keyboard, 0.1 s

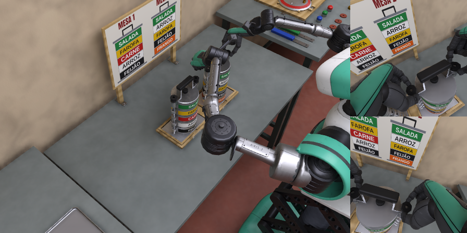R 231 962 1183, -27 94 -23, -65 0 76, 14, tips 14 26 124, 15 65 125, 7 45 62, -10 43 56, -22 42 51. L 137 962 1076, 25 94 24, 69 0 -73, 14, tips 23 -26 125, 15 -65 125, 7 -45 63, -10 -43 56, -22 -41 51. Base. Camera 1201, 0 76 65, 100 0 0

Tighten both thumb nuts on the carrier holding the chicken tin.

R> z4 thumb 1 -4 0 index 0 3 0 middle 0 -1 2 ring 0 0 2 little 0 -1 1 L> z4 thumb -2 3 0 index 0 -4 0 middle 0 0 1 ring 0 0 2 little 0 0 1
